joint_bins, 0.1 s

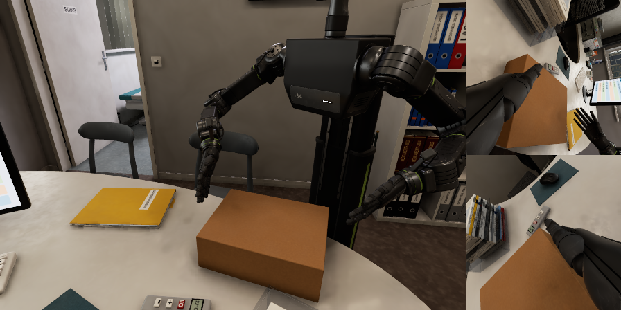R joints 40 41 -62 106 -116 35 -85, 485 4 183, -16 95 -28, 85 -1 -53, 25, tips 47 87 63, 23 121 81, 3 128 86, -15 122 82, -34 104 71. L joints -58 20 33 135 107 -41 46, 284 260 213, 45 -89 8, -74 -32 59, 24, tips 47 -87 63, 22 -118 85, 3 -129 85, -15 -122 82, -33 -101 75. Torso joints 736. Camera 847 544 545, -54 -74 -40, -80 59 -1

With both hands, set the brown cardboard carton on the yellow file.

127 127 127 126 129 126 126 80 128 128 128 128 128 128 128 128 128 128 128 128 128 128 128 129 127 126 125 128 127 125 76 128 128 128 128 128 128 128 128 128 128 128 128 128 128 128 128
